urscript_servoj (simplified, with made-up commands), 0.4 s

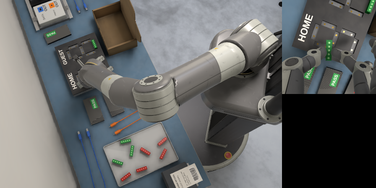R joints -53 69 -44 104 -109 -24 -77, 629 86 104, 28 -25 -93, -57 -82 5, 9, tips 0 -17 176, 30 95 176, 0 15 178, -30 98 175. Torso joints 943. Camera 285 505 1365, 8 -30 -95, -97 -25 0
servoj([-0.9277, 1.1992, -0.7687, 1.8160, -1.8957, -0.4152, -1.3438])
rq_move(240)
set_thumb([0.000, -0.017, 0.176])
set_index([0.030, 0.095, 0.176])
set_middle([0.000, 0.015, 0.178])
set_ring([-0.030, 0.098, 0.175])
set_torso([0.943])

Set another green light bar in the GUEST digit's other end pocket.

servoj([-0.7874, 1.3628, -0.9083, 1.5062, -1.9520, -0.6820, -0.9668])
rq_move(255)
set_thumb([0.000, -0.010, 0.173])
set_index([0.030, 0.095, 0.177])
set_middle([0.000, 0.004, 0.173])
